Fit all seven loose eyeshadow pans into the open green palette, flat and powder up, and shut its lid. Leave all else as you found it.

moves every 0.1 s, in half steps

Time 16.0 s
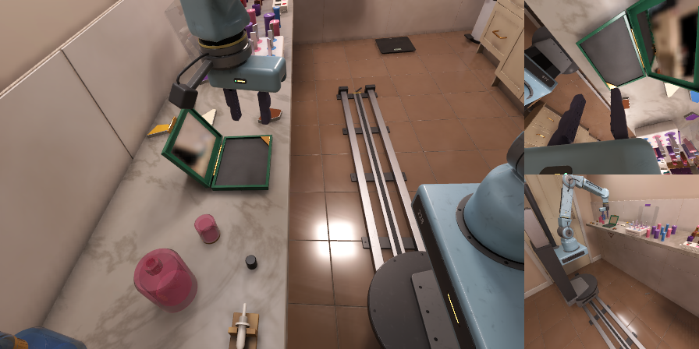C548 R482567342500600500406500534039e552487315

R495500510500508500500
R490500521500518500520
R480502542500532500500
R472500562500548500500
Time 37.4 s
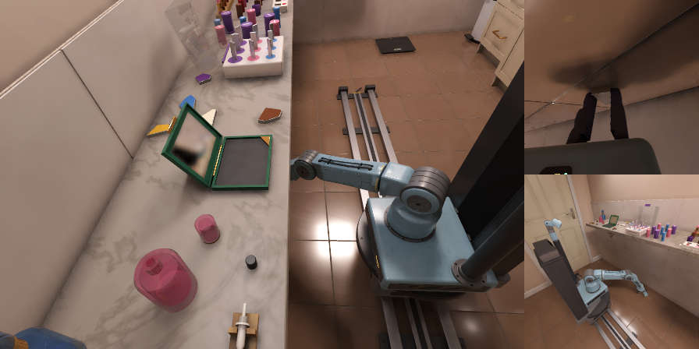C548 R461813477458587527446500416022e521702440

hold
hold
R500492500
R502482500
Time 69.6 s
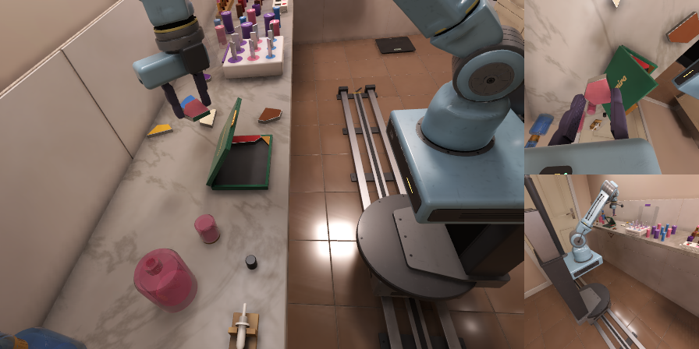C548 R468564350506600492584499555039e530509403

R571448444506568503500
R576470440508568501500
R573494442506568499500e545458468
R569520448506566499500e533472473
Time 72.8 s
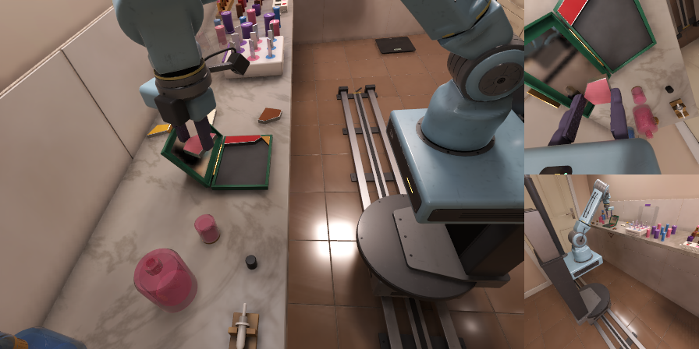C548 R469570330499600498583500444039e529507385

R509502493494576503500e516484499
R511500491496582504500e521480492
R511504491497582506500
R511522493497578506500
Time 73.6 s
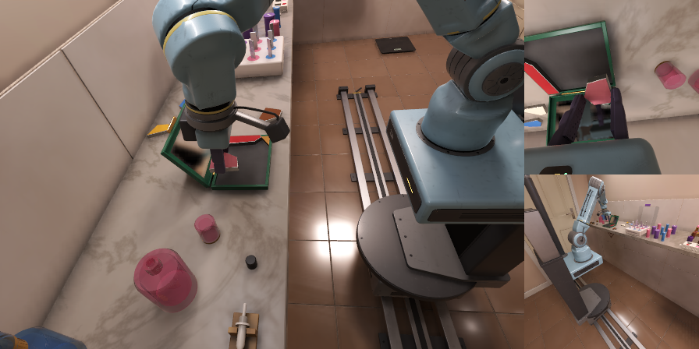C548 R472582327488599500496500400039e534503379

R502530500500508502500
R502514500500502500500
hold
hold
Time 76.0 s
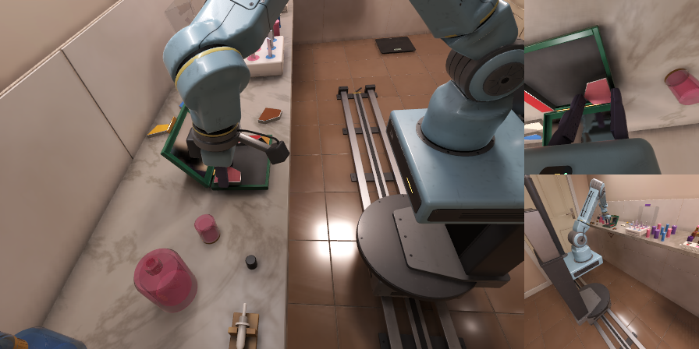C548 R472589327488599501492500400042e532505378

hold
hold
hold
hold
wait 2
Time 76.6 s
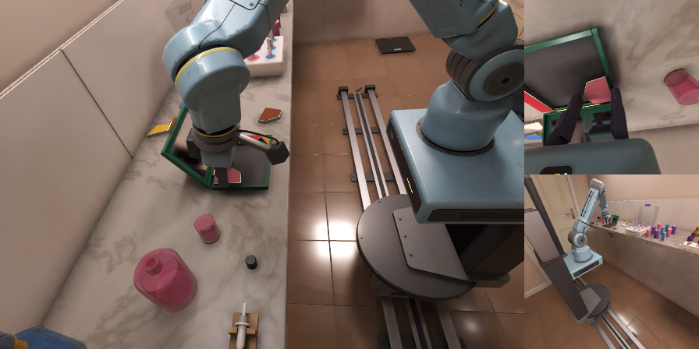C548 R472589327488599501492500400043e532505378

R498488500
R498472498e505494507
R500450500e513488507
R495434506
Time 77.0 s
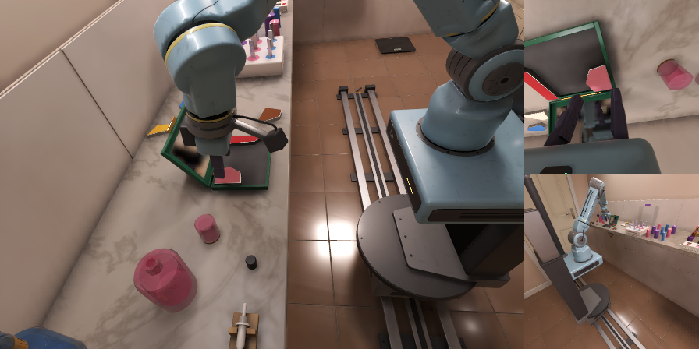C548 R472581327488599501492500400043e533504379

R484422517500498500500
R471418534500496500492
R453426554500492500500
R440438571500490500500
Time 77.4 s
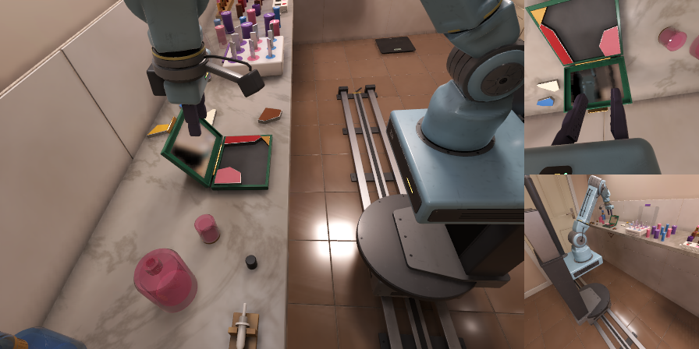C548 R464564335488599500497500400035e536501381

R430462582500490500500
R424486588500490500500
R424518588500488500500
R424540588500488502500e450554538
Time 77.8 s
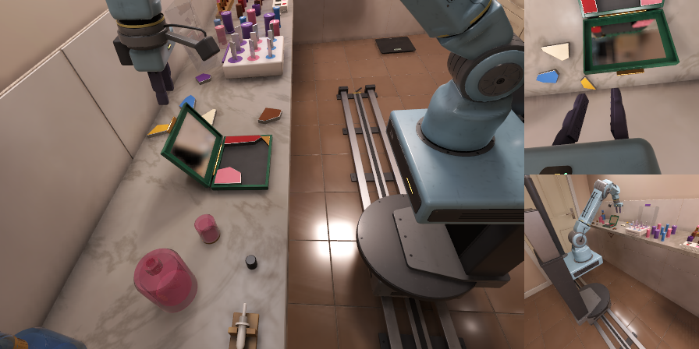C548 R448563354488599499506499400035e529508387

R432562582500490502500e450558540
R442578569500492500500e455558532
R458582548500494500500e464550525
R473576530500496502500e474538520
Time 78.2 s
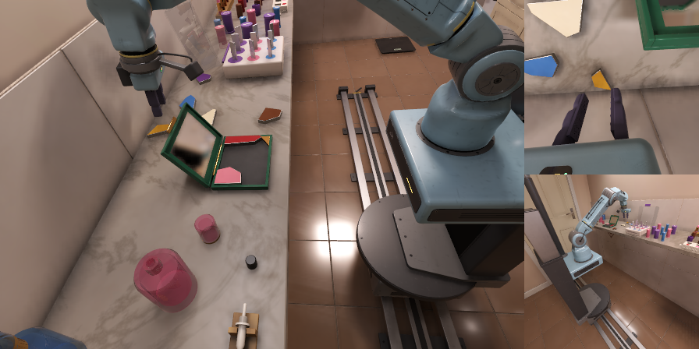C548 R436579367489599498512499401035e519520394

R489554513e487522513
R495536506e493512507
R500514500e498502502
Re498500500
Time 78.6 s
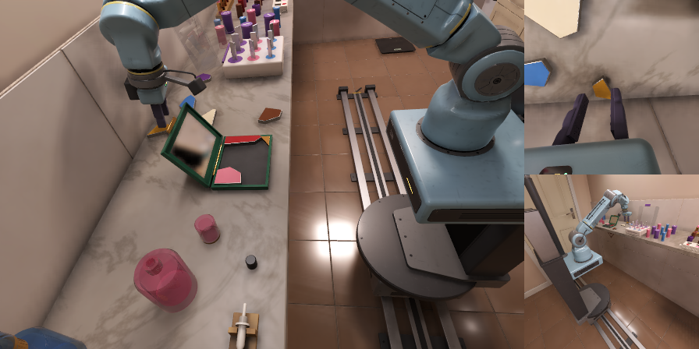C548 R435586368488599498512499401035e517523396

hold
hold
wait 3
R500506502500498500497
R501514506
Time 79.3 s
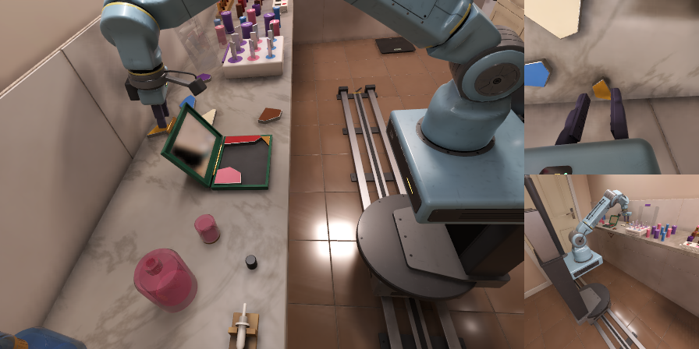C548 R435586369488599498513499401032e517524396

R501520506
R501522506
R502522504
R500516502
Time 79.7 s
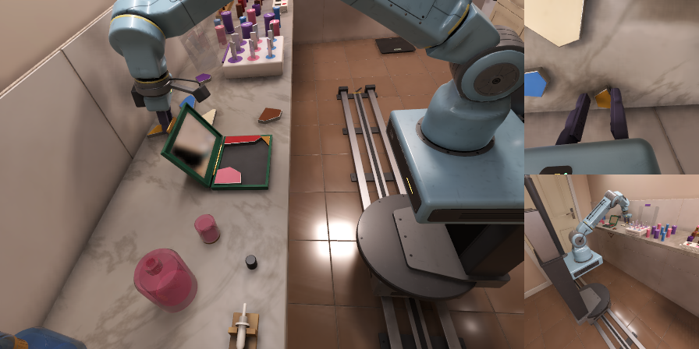C548 R436591370488599498513499401032e517525398

R500508500
hold
hold
R500500500500498500488
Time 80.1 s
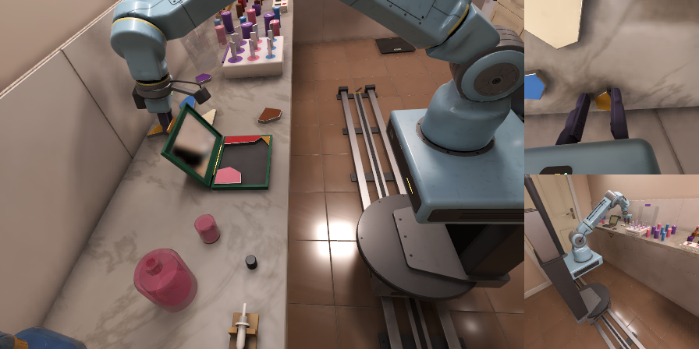C548 R436592370488599498513499401032e517525398

hold
hold
hold
hold
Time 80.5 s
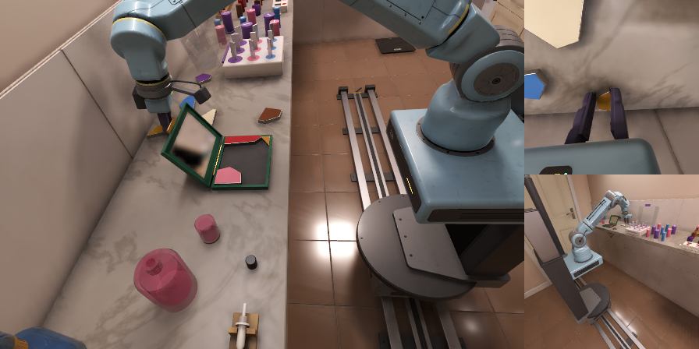C548 R436592370488599498514499401024e517525398

R508498505500500500495
R519498508
R535498513
R545498518
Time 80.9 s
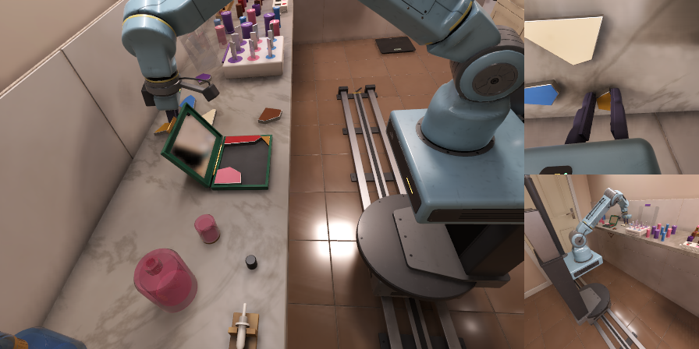C548 R441592372488599498514499401023e520521401

R539498517
R525500510
R512500503
R504498502500500500510
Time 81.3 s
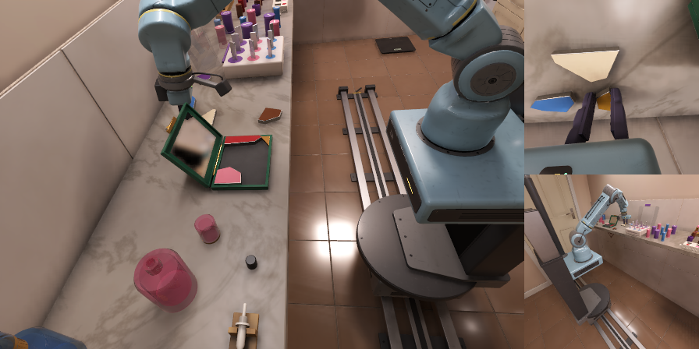C548 R446591374488599498514499401023e524517404

R500500500500500500506
hold
hold
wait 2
R500492500
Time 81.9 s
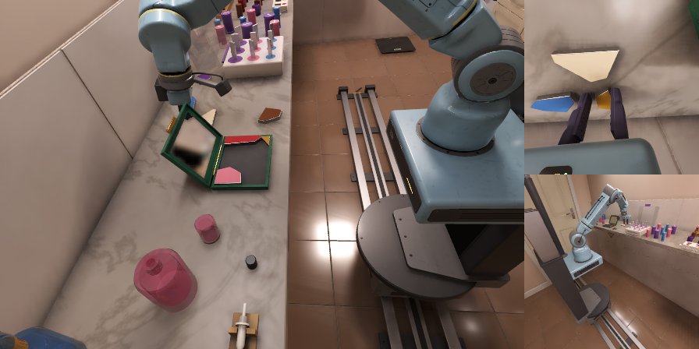C548 R446591374488599498514499401029e524516404

R500482500
R502476500
R502476500500496500539
R502484502500482498500e501502510
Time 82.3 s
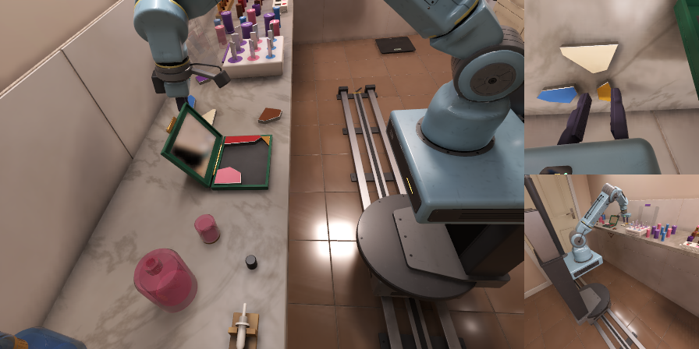C548 R446586374488599497516499401034e526515403

R504494502502466498500e499508516
R506500505502448498500
R508500505502434496500
R505500507504424496500
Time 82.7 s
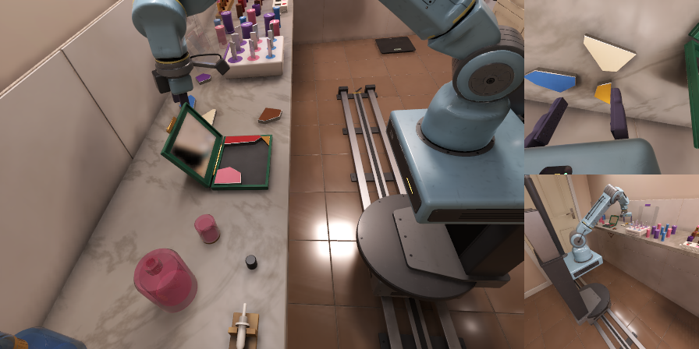C548 R447586375493600495556500417068e525517407

R506500505504418496500
R506500503504414496500
R504502504506414497500e489518511
R502500502506414499500
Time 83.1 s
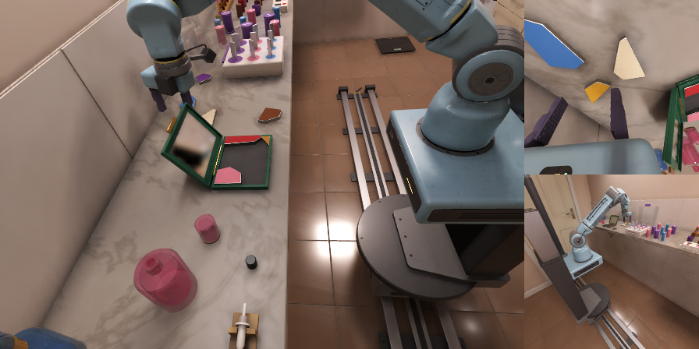C548 R448586376499600496595500468068e523520409

R502500502506416501500
R502502500506428501500
R500500502504438500500
R500498502502456500500
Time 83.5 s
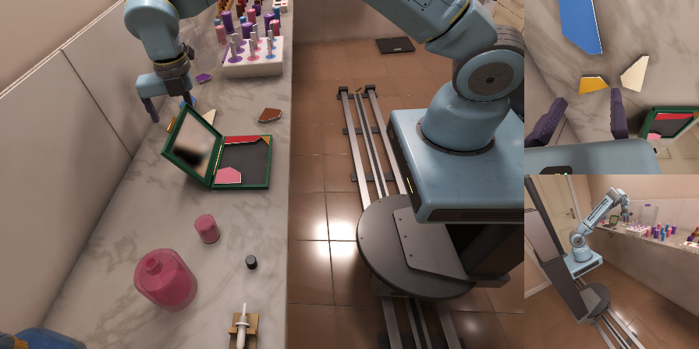C548 R449586376501600499598499519068e522522409

R500500500502474502500
R500500500
R500500500500498500500
hold
hold
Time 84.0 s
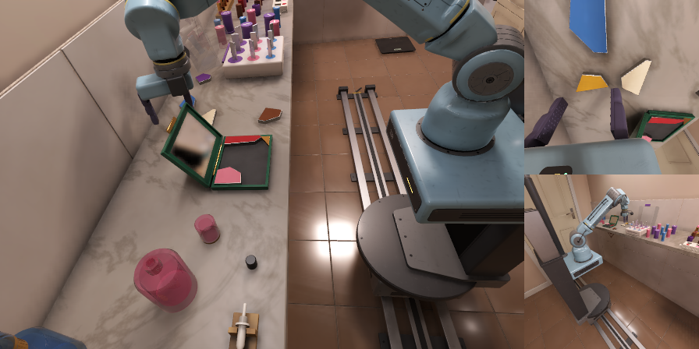C548 R449586376500600500596500527068e522522409

hold
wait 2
R498506498500500500497
R496512496
R496518496
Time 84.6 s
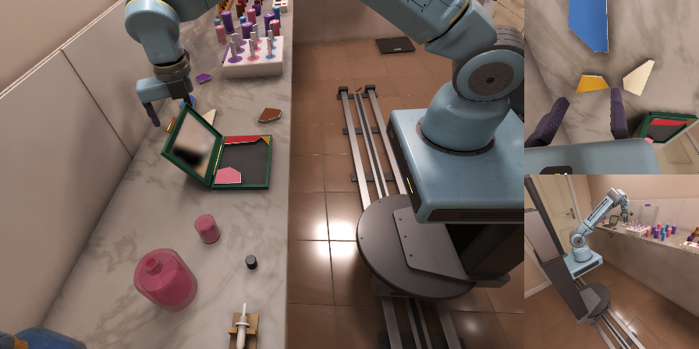C548 R448588375500600500596500527065e521522409

R498520496500502500500
R500520498
R500516500
R500508500
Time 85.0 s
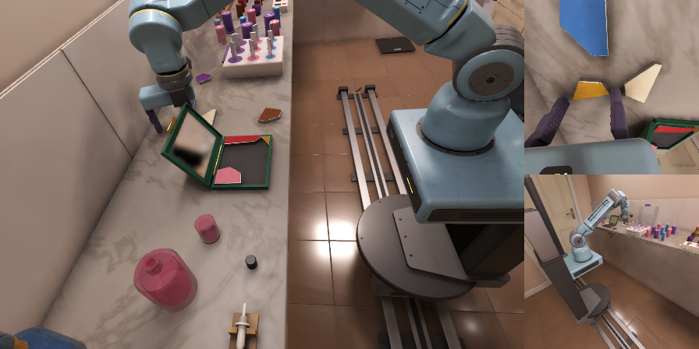C548 R448592375500600500597500526065e520524409

hold
hold
R500500500500500500488
hold
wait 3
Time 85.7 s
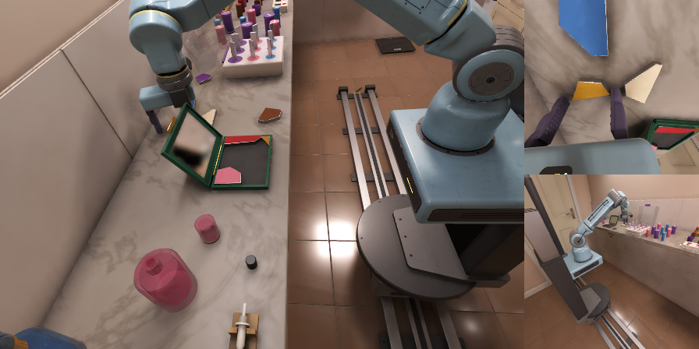C548 R448592375500600500597500526063e520524409

hold
hold
hold
R500500500500500500495
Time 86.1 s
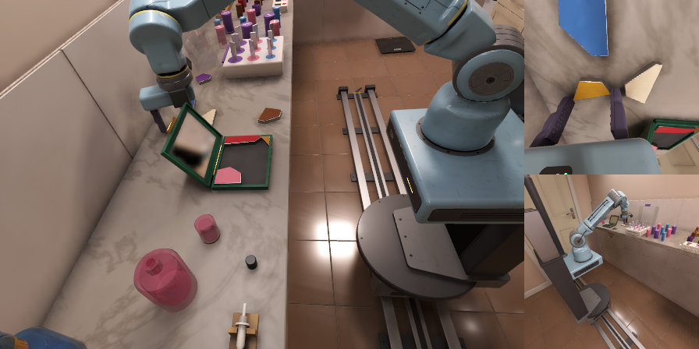C548 R448592375500600500597500526057e520524409

hold
hold
R500486500
R502468500e506492499
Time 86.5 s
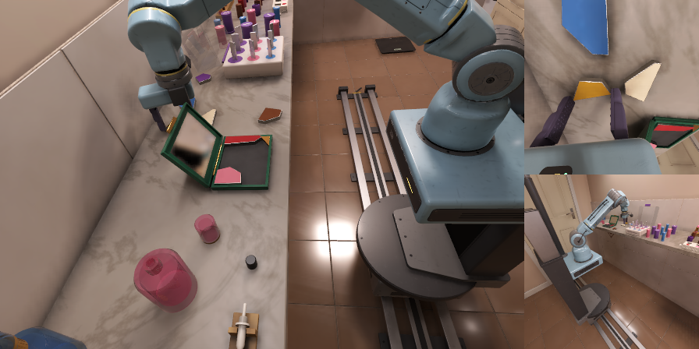C548 R448590375500600500597500526057e521524409

R508444495500508500500e514478495
R517430489500518500500e523464488
R534434475500538500500e531452485
R552452458500558498500e538446479
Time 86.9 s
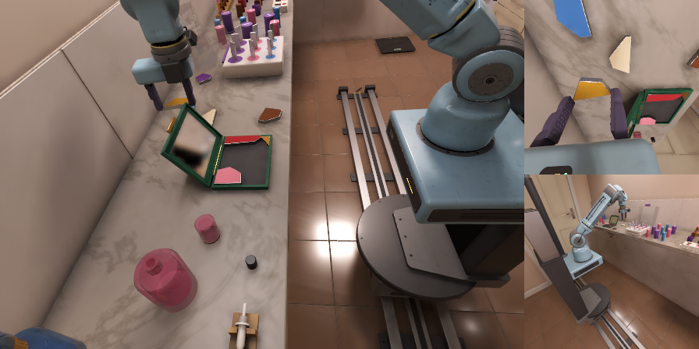C548 R454576371500600500600500504057e526516407

R559474445500574498500e544434454
R558494439500582498500e549430424
R550500434500586498500e544442414
R540498437500586498500e530462430
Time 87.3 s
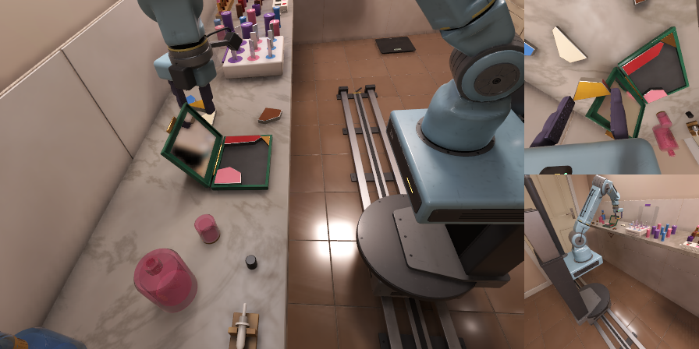C548 R466574358500600500583500445057e535502393

R528500434500588498500e517480443
R518500431500586500500
R507506426500588500500
R496510427500588498500
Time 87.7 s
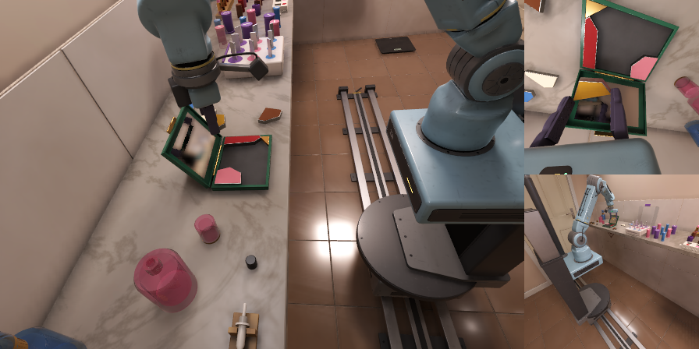C548 R469575343500600500532500405057e538500381

R490528435500578498500
R486550449500560500500
R489554467500538500500
R493542485500518500500
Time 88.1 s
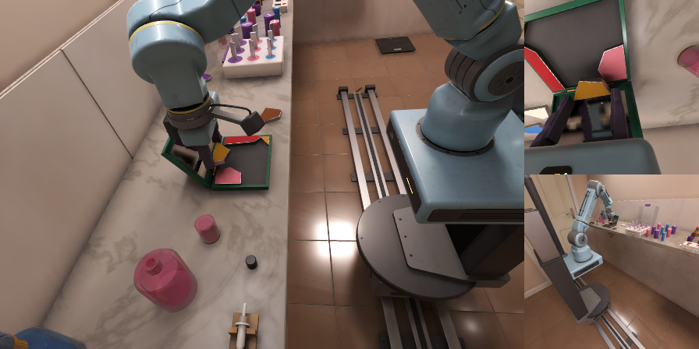C548 R466584333500600500493500400057e533505371

R498524496
R500510500498502500500
R500502500
R502500500500500500500
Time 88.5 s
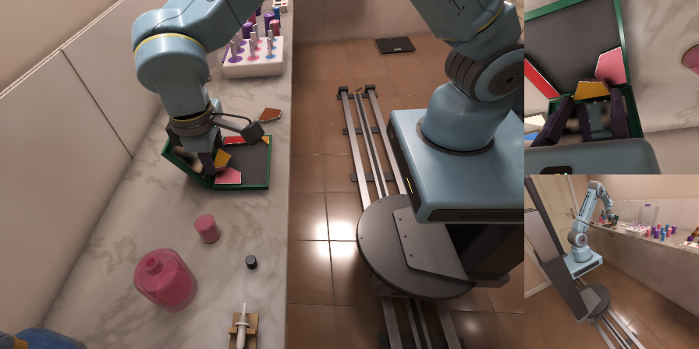C548 R466586333500600499491499400057e532506371

hold
R500498500
hold
hold
R500500502
